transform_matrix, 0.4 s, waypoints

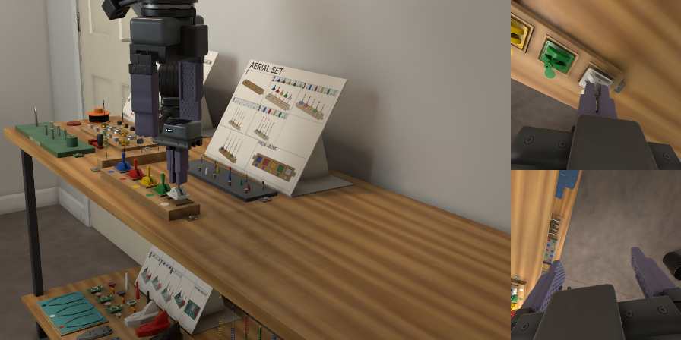R 522 -226 1100, 0 0 -100, 0 -100 0, 94. L 264 234 858, 0 0 -100, 99 -15 0, 7. Base. Camera 928 -904 1268, -38 88 -29, 92 40 2
right matrix: 1.000 0.000 0.000 0.522 0.000 -1.000 0.000 -0.226 0.000 0.000 -1.000 1.100; gripper: 0.094
left matrix: 0.154 0.988 -0.001 0.264 0.988 -0.154 0.004 0.234 0.004 -0.001 -1.000 0.858; gripper: 0.007
base: 0.000 0.000 0.000

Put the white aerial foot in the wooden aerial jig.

left matrix: 0.155 0.988 -0.001 0.264 0.988 -0.155 0.004 0.234 0.004 -0.001 -1.000 0.844; gripper: 0.000
